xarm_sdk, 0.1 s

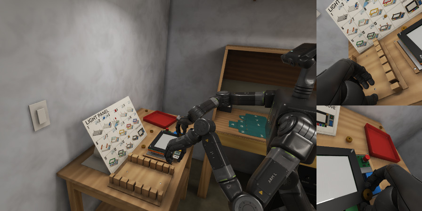R 523 -6 58, 0 0 -100, 78 -62 1, 30, tips 13 25 124, 24 70 125, 6 70 124, -10 40 59, -22 40 53. L 433 322 123, 0 0 -100, -97 -24 0, 18, tips 15 -30 125, 21 -63 125, 4 -64 126, -13 -64 121, -27 -65 109. Base. Camera 217 967 656, 41 -83 -37, -88 -47 6
right.set_servo_cartesian([523.4, -6.3, 58.0, 179.7, 0.0, 51.4])
right.set_gripper_position(268)
right.move_thumb(13.5, 24.6, 123.6)
right.move_index(23.8, 69.8, 125.1)
right.move_middle(6.5, 70.0, 124.4)
right.move_ring(-9.6, 40.1, 59.0)
right.move_little(-21.9, 40.4, 52.6)
left.set_servo_cartesian([432.7, 321.9, 123.5, 180.0, 0.0, -76.1])
left.set_gripper_position(159)
left.move_thumb(15.5, -30.5, 124.6)
left.move_index(21.2, -63.1, 125.3)
left.move_middle(3.5, -63.8, 125.7)
left.move_ring(-12.7, -64.2, 121.3)
left.move_little(-27.3, -65.4, 109.3)
base.move(0.0, 0.0, 0.0)

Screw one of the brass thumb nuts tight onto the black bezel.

right.set_servo_cartesian([524.2, -7.7, 57.8, 180.2, -0.1, 73.9])
right.set_gripper_position(273)
right.move_thumb(14.2, 23.9, 124.4)
right.move_index(23.7, 69.4, 125.1)
right.move_middle(6.5, 69.6, 125.4)
right.move_ring(-9.7, 40.4, 62.1)
right.move_little(-21.0, 39.6, 56.0)
left.set_servo_cartesian([432.9, 321.8, 123.5, 180.0, 0.0, -76.1])
left.set_gripper_position(161)
left.move_thumb(15.5, -30.6, 124.6)
left.move_middle(3.5, -63.2, 125.7)
left.move_little(-27.2, -65.0, 109.2)
base.move(0.1, -0.1, 0.0)
